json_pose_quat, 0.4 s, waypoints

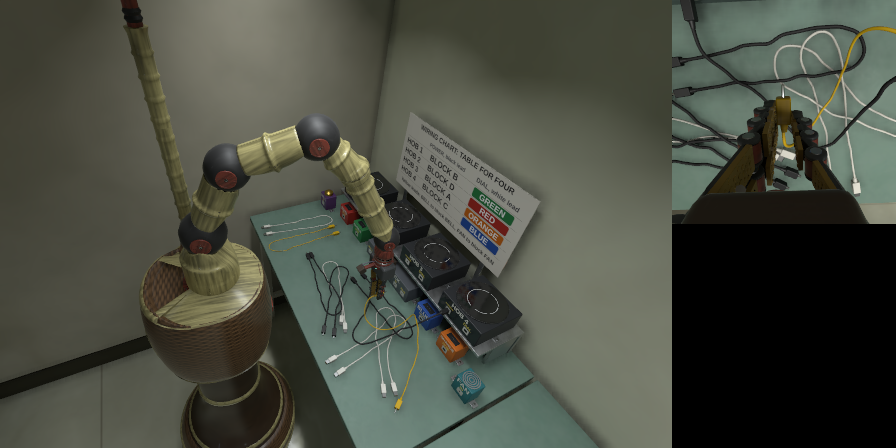R 578 -78 149, 5 0 -100, 14 -99 0, 15. Base. Camera 124 -779 1164, 27 71 -65, 95 -30 7
{"arm": {"position": [0.578, -0.078, 0.149], "rotation": [0.000, -0.997, -0.072, -0.025], "gripper": 0.015}, "base": [0.000, 0.000, 0.000]}

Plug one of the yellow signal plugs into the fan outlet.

{"arm": {"position": [0.643, -0.041, 0.051], "rotation": [0.002, -0.997, -0.072, -0.031], "gripper": 0.000}}
